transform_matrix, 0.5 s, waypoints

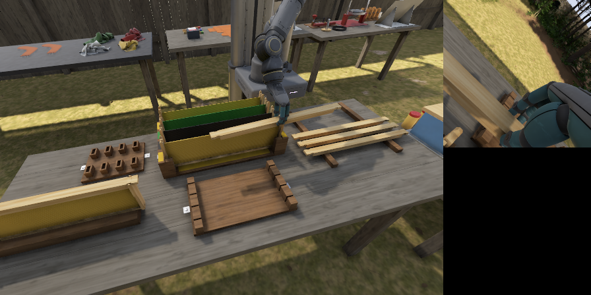R 461 -118 208, 0 0 -100, 100 0 0, 22, tips 11 26 106, 20 61 108, 2 62 110. Base. Camera 968 -431 613, -71 16 -69, 24 97 -3
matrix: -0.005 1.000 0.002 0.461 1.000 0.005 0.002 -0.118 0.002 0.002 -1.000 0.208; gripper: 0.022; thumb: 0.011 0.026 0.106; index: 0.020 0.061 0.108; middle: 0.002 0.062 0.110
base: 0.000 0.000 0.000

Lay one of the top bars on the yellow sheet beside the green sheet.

matrix: -0.004 1.000 -0.001 0.302 1.000 0.004 0.000 -0.259 0.000 -0.001 -1.000 0.232; gripper: 0.008; thumb: 0.011 0.039 0.103; index: 0.020 0.055 0.107; middle: 0.003 0.054 0.108
